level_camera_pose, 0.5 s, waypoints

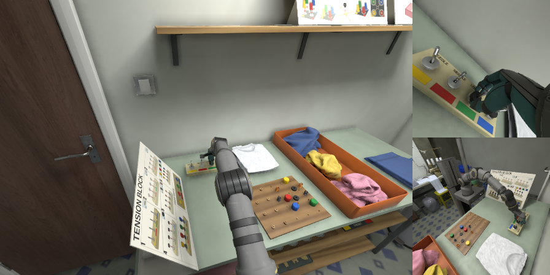R 29 631 707, 0 100 0, -15 0 99, 20, tips 12 22 104, 20 54 105, 5 54 105. Base. Camera 1482, 0 56 83, 100 0 0
R507658427500600500485500599020t500500500i500500500m500500500 B500500500

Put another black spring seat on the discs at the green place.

R509647426500600500485500599032t500494500i500508500m500508500
